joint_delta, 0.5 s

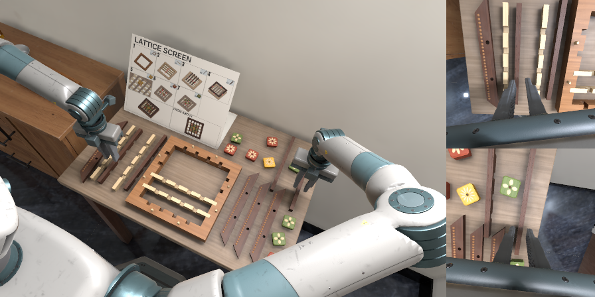R joints -64 134 35 94 -71 54 -147, 617 -409 59, 0 0 -100, -1 -100 0, 25. L joints 102 46 -117 136 -98 71 -81, 428 210 76, 0 -1 -100, 17 -98 1, 21. Torso joints 702. Base. Camera 98 -303 940, 51 18 -84, 41 -91 5

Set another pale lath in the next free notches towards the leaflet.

R500500500499500501500500 L499557466500473493340500 T499
